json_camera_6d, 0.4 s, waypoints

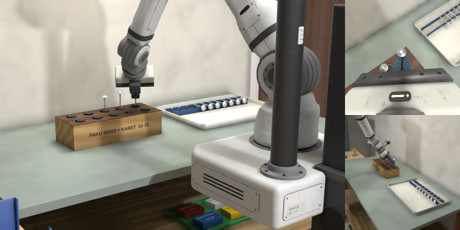R -113 -64 1750, -3 50 86, 100 -2 5, 2. Base. Camera 506, 0 -97 -26
{"arm": {"position": [-0.113, -0.064, 1.750], "rotation": [-0.048, -0.865, 0.499, 0.998, -0.025, 0.054], "gripper": 0.002}, "base": [0.000, 0.000, 0.000]}

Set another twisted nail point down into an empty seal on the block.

{"arm": {"position": [-0.108, -0.065, 1.753], "rotation": [-0.050, -0.862, 0.504, 0.998, -0.025, 0.056], "gripper": 0.000}, "base": [0.000, 0.000, 0.000]}
